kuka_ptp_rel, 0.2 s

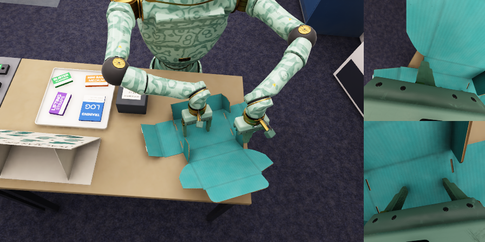R joints 107 16 -109 98 95 -81 107, 540 -29 777, 27 3 -96, 8 -100 0, 90. L joints 114 23 -106 79 115 -87 86, 644 132 862, 22 2 -98, 8 -100 0, 0. Torso joints 196. Base. Camera 971 -241 1745, -44 15 -88, 20 98 6

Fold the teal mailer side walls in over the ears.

R: PTP_REL {A1 -0.28, A2 -0.01, A3 -0.11, A4 -0.02, A5 -0.39, A6 0.16, A7 0.08}
R: GRIP(89.7)
L: PTP_REL {A1 -0.64, A2 0.26, A3 -0.88, A4 1.00, A5 -1.09, A6 1.27, A7 0.69}
